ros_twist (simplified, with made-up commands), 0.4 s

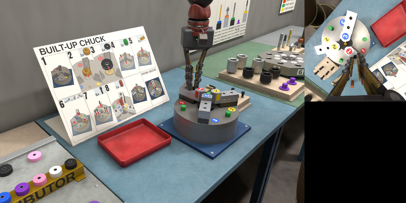R 518 237 152, 0 0 -100, 46 89 0, 11. Camera -93 780 507, 75 -47 -47, -53 -85 1

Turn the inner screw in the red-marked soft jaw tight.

twist: {linear: {x: 0.000, y: 0.010, z: 0.000}, angular: {x: -0.01, y: 0.01, z: 0.90}}
gripper: {position: 0.026}
